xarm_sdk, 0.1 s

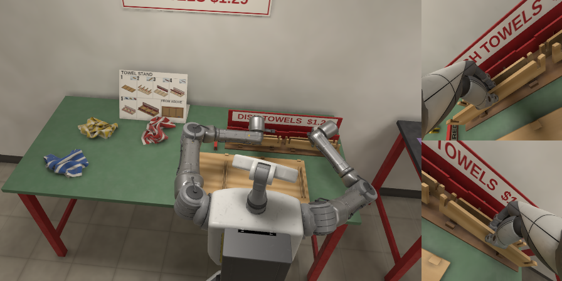R 751 -352 79, 0 0 -100, 100 1 0, 2, tips 17 41 134, 23 60 135, 6 59 135, -11 58 131. L 749 -34 79, 0 0 -100, -100 0 0, 2, tips 17 -40 134, 25 -59 135, 6 -59 135, -12 -58 131. Base. Camera -608 98 1363, 71 6 -70, 10 -99 1
right.set_servo_cartesian([751.1, -351.6, 78.6, 179.9, 0.1, 90.4])
right.set_gripper_position(17)
right.move_thumb(17.0, 41.1, 134.3)
right.move_index(23.3, 59.6, 135.4)
right.move_middle(6.3, 59.2, 135.1)
right.move_ring(-11.5, 58.3, 131.2)
left.set_servo_cartesian([749.4, -34.3, 79.2, -179.9, 0.1, -90.0])
left.set_gripper_position(18)
left.move_thumb(16.9, -40.3, 133.5)
left.move_index(24.8, -58.7, 135.4)
left.move_middle(5.9, -58.6, 134.7)
left.move_ring(-11.6, -57.6, 131.2)
base.move(0.0, 0.0, 0.0)

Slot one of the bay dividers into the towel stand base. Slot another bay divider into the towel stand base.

right.set_servo_cartesian([743.2, -350.7, 107.9, 180.0, 0.1, 91.1])
right.set_gripper_position(0)
right.move_thumb(19.9, 72.8, 119.4)
right.move_index(21.8, 41.9, 128.2)
right.move_middle(5.5, 51.5, 131.4)
right.move_ring(-11.3, 53.7, 129.2)
left.set_servo_cartesian([742.4, -28.2, 107.2, -180.4, -0.2, -91.0])
left.set_gripper_position(0)
left.move_thumb(20.5, -70.4, 119.2)
left.move_index(21.8, -40.6, 127.4)
left.move_middle(5.7, -51.2, 131.2)
left.move_ring(-11.2, -52.2, 129.3)
base.move(0.1, 0.1, 0.0)
